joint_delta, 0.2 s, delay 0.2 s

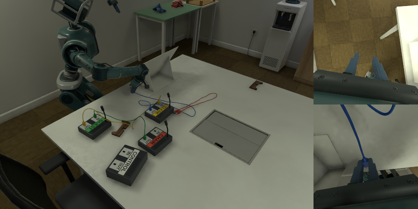R joints 94 62 -109 97 -66 83 -111, 391 -290 102, -34 26 -90, -63 -78 1, 14. L joints 39 118 -11 100 110 -91 21, 328 533 433, 39 14 -91, 34 -94 0, 35. Torso joints 342. Base. Camera 357 -1648 983, 12 79 -60, 99 -15 0

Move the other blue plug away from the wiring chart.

R449491447657418360627493 L501500499501499501501500 B500500500
